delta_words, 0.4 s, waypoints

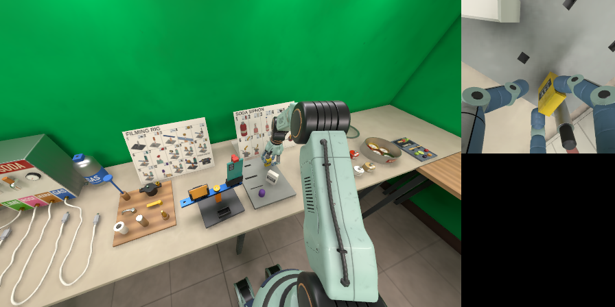R 232 667 587, 0 100 -1, -45 1 89, 37, tips 0 -21 147, 25 14 147, -25 15 147. Base. Head -19 46. Camera 1520, 0 72 70, 100 0 0

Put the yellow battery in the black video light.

R right 0 close 6t500508500i499500500m501500500
